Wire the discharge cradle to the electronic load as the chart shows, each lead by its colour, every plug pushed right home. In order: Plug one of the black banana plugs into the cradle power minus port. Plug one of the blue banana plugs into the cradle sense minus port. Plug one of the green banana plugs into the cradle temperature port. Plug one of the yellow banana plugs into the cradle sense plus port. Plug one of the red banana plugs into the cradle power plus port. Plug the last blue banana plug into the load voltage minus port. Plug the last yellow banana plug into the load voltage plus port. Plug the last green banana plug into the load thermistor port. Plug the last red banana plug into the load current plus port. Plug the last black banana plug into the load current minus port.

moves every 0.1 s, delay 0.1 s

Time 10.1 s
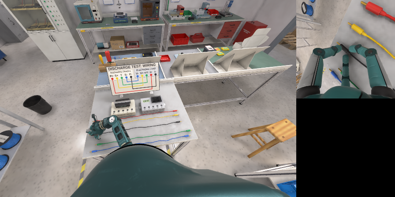C552 R402693316446584491583555514023t500479653i517510652m483510652e483644268

Ri502501501m498501501
hold
Ri493496501m507496501
Ri488493495m512493495
Rm511494495
Rm507496495
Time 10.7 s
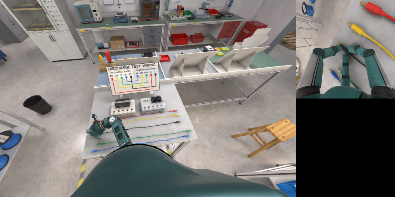C552 R403693316446584491583555514016t500479653i512507652m488507652e483644268

Ri496497498m505497498
Ri495497498m505497498
Ri495496498m505496498
R500500500i494496497m506496497
Ri494495497m506495497
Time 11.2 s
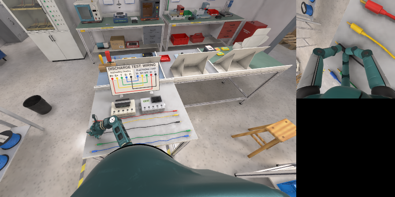C552 R403694315446584491583555514008t500479653i507504649m493504649e483644268

Ri493495496m507495496
hold
hold
R500489500
R500476501
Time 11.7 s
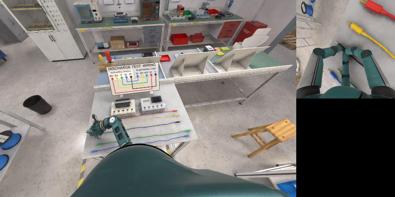C552 R403694315446584491583554513008t500479653i506504649m494504649e483644268

R504465503502498497500
R509460506504497494500
R514466510506495490500
R519478513508493487500
R521487515509493486500
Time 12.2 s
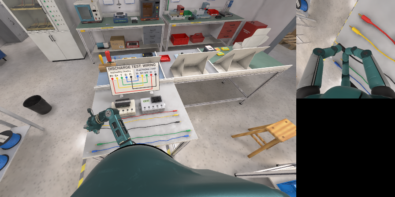C552 R408676319456590495587544522007t500479653i506504649m494504649e483644269

R521492515510493486500
R520494514510493485500
R520494514509493485500
R521494514510493486500
R522494515511494486500
